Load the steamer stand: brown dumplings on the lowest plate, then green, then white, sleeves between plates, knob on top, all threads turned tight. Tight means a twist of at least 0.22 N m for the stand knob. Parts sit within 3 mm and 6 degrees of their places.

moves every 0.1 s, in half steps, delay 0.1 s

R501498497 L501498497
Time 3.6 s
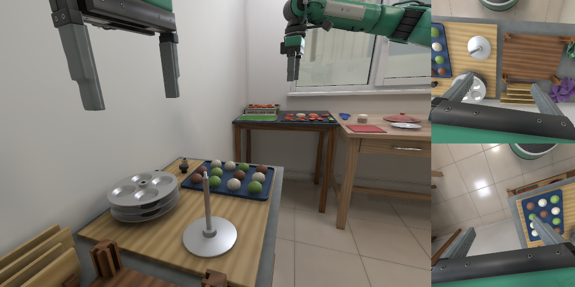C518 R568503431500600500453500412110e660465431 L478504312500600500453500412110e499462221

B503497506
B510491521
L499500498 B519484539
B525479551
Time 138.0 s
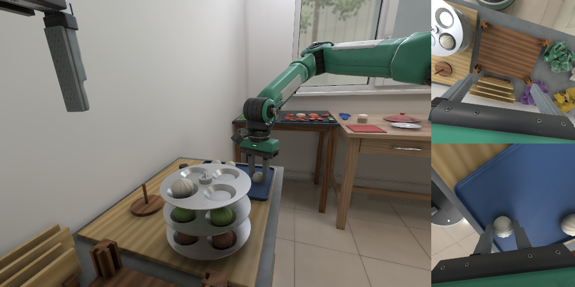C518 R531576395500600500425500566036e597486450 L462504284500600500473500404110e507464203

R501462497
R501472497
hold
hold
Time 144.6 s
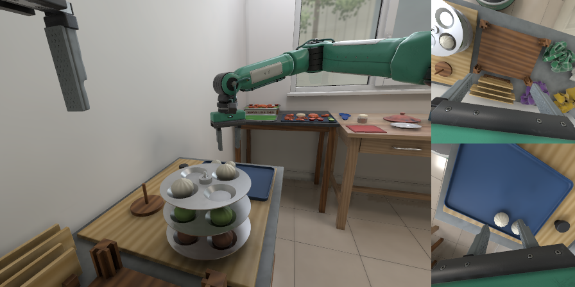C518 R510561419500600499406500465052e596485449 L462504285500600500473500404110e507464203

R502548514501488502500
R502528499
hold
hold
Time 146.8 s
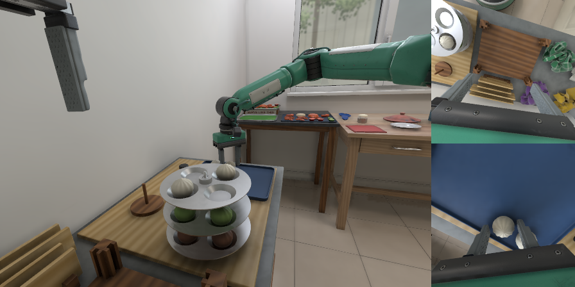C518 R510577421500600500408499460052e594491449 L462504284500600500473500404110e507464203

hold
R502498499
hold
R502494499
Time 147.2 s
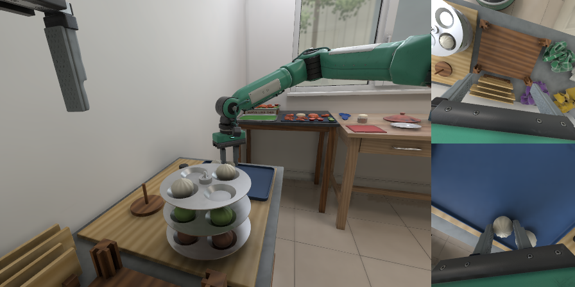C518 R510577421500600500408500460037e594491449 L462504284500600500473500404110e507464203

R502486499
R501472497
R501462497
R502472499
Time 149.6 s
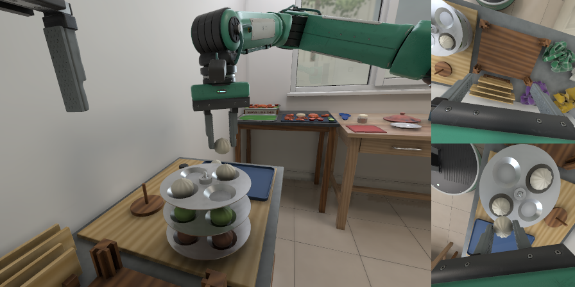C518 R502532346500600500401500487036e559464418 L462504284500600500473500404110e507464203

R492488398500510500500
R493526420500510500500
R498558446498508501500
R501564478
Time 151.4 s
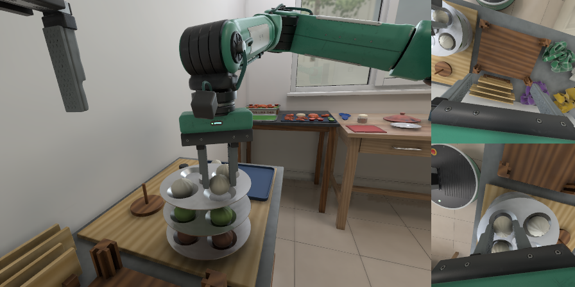C518 R500543328500600500400500494036e547468405 L462504284500600500473500404110e507464203

R502510499
R503508501
hold
hold
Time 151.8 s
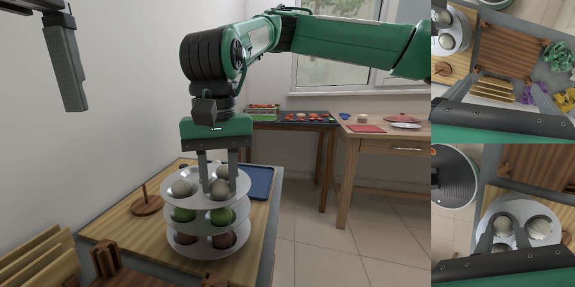C518 R500546327500600500400500494036e547469405 L462504284500600500473500404110e507464203

hold
hold
R503498501500500500516
hold
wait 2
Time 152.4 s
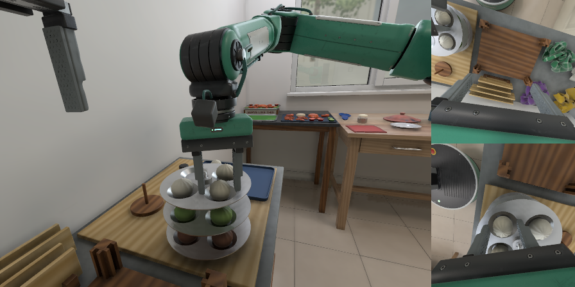C518 R500546328500600500400500494052e547469405 L462504284500600500473500404110e507464203

R503494501
R502472504
R502448510
R500442539
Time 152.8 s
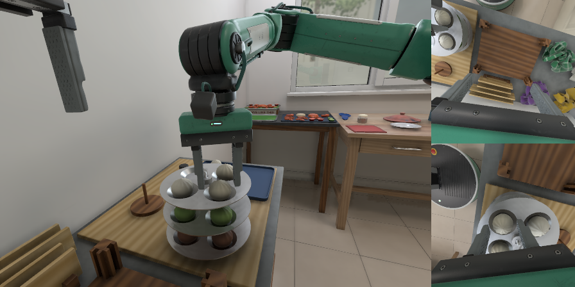C518 R500542328500600500400500494052e547468405 L462504284500600500473500404110e507464203

R500454572
R497480596
R498506604e542512560
R499520606e544516559
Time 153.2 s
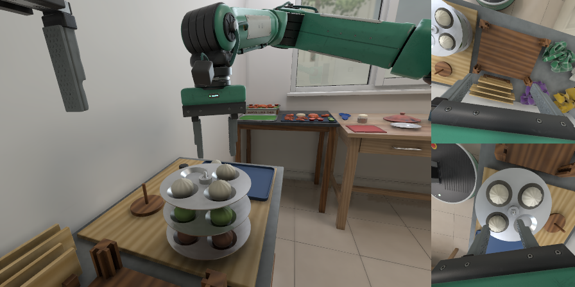C518 R499536347500600500400500494052e558466418 L462504284500600500473500404110e507464203

R498522604
R498524602
R498526602
R498526604
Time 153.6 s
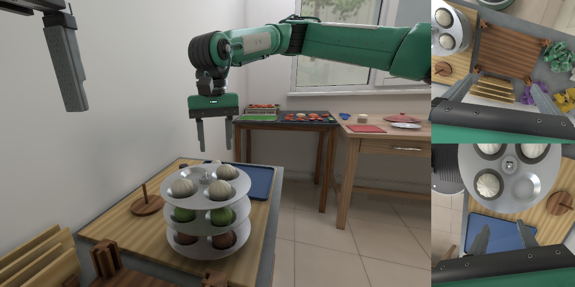C518 R499540367500600500400500494052e565469427 L462504284500600500473500404110e507464203

R498524602e541520538
R498524602e539518533
R498524602e535520530
R498524602e532524527
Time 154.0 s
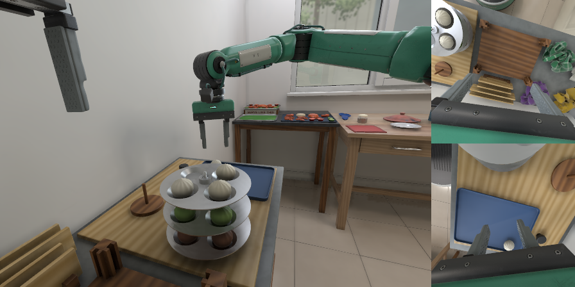C518 R498547392500600500400500494052e578475438 L462504284500600500473500404110e507464203

R498524602e530522524
R497528600e526522519
R498534597
R497548587
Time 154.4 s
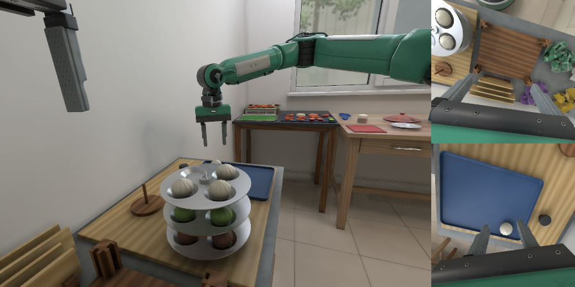C518 R497552412500600500400500494052e583479442 L462504284500600500473500404110e507464203

R498562573
R499562547
R501552522
R502528504
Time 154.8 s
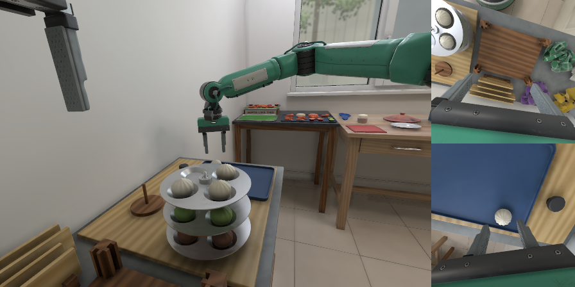C518 R497567426501600500400501494052e585487445 L462504285500600500473500404110e507464203

hold
hold
hold
hold
hold
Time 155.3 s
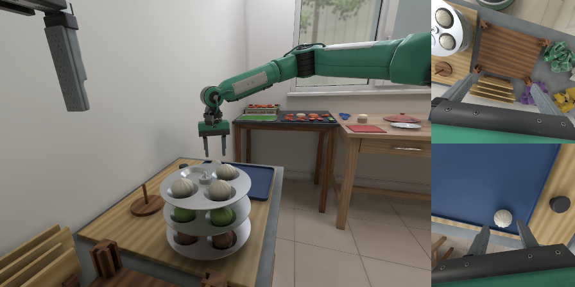C518 R497568426500600500400500494052e585487445 L462504284500600500473500404110e507464203

R501498497
R500498496
hold
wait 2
R504518498
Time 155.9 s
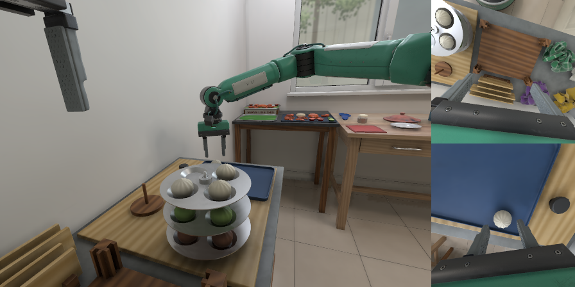C518 R497568426500600500400500494052e585487444 L462504284500600500473500404110e507464203

R504538498
R504542500e486512493
R502532499e489508494
R502516499
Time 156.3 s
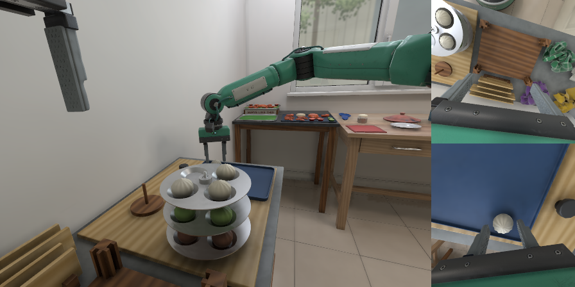C518 R497575426501600500400501494052e583490444 L462504284500600500473500404110e507464203

hold
hold
R503496497501500502483
hold
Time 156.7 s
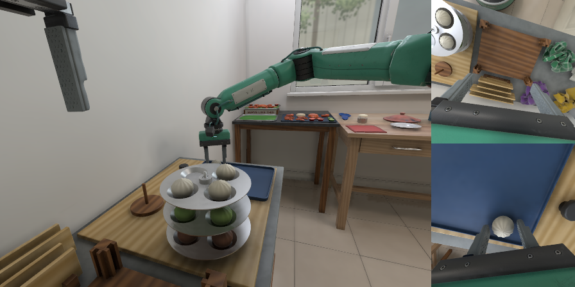C518 R497577426500600500400500494052e583490444 L462504284500600500473500404110e507464203

R502498499
hold
hold
R502492499
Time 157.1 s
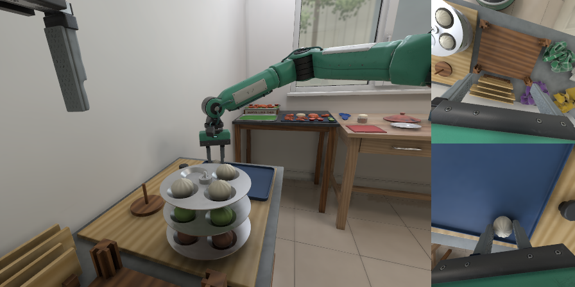C518 R497577426500600500400500494036e584490444 L462504284500600500473500404110e507464203

R502486499
R502472499
R503464497
R501472497
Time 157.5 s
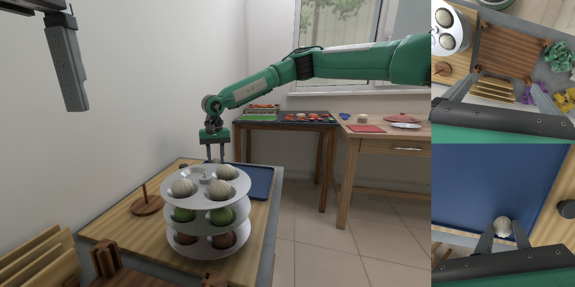C518 R497573426500600500400500494036e585488444 L462504284500600500473500404110e507464203

hold
hold
hold
hold
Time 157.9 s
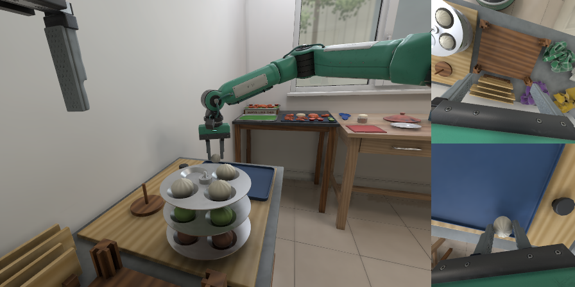C518 R497571426500600500400500494036e585488444 L462504284500600500473500404110e507464203

R499472487
R491450471
R477444444
R467448423
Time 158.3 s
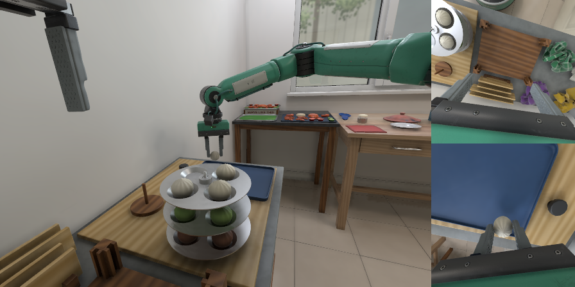C518 R496564422500600500400500494036e582485443 L462504285500600500473500404110e507464203

R465454408e441478461
R467458403e442478458
R471458401e443478456
R477460401e447482456
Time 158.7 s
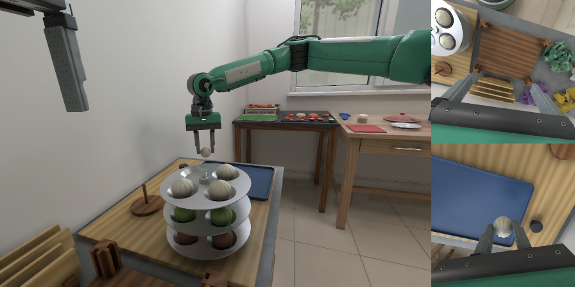C518 R487555402500600501400500494036e571480435 L462504284500600500473500404110e507464203

R484460400e451478454
R488460400
R496458399
R502460398
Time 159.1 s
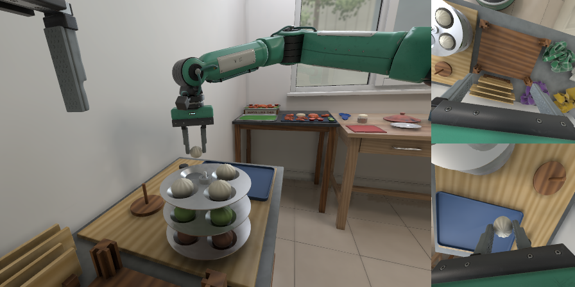C518 R484548383500600501400500494036e564476428 L462504284500600500473500404110e507464203

R508460400
R510462399
R514476404499502498500e464480448
R516492414
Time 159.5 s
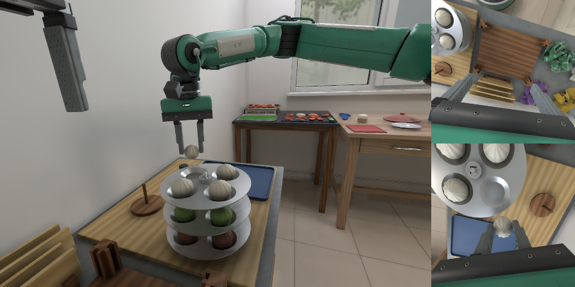C518 R484539358500600500400500494036e554470416 L462504284500600500473500404110e507464203

R512514444
R505530478
R503524497
hold
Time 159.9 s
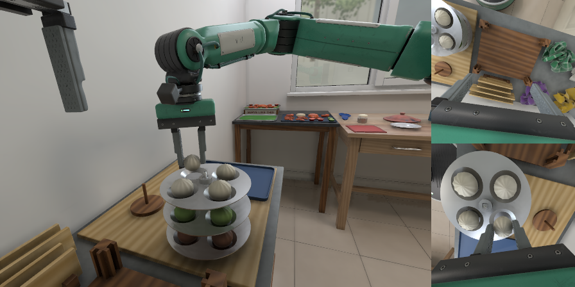C518 R486543348500600500400500495036e551471412 L462504284500600500473500404110e507464203

hold
R503498501
hold
hold
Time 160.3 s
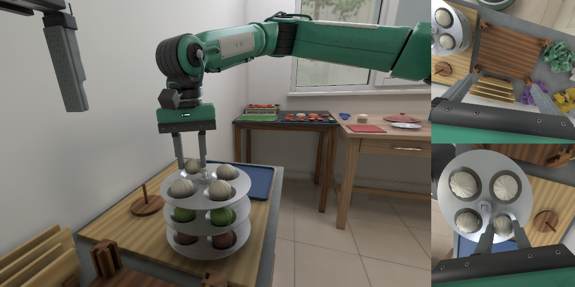C518 R486543348500600500400500495036e551471412 L462504284500600500473500404110e507464203

R503500503
R504500505
hold
hold
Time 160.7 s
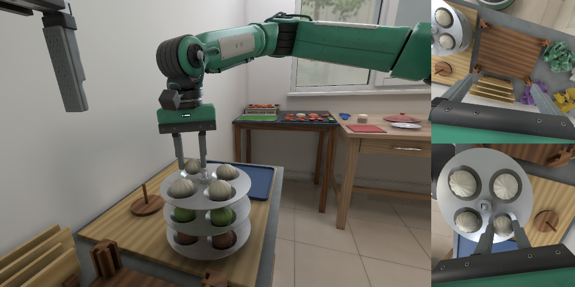C518 R486543349500600500400500495036e551471413 L462504284500600500473500404110e507464203

hold
R502504499
R503510501
R503512501
R503508501
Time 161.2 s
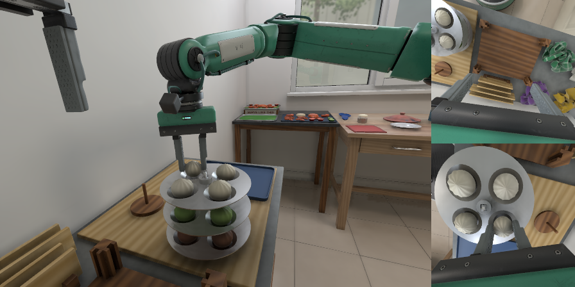C518 R486545349500600500400500495036e551472413 L462504284500600500473500404110e507464203

hold
R502500499
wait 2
R503498501
hold
R503498501500500500516
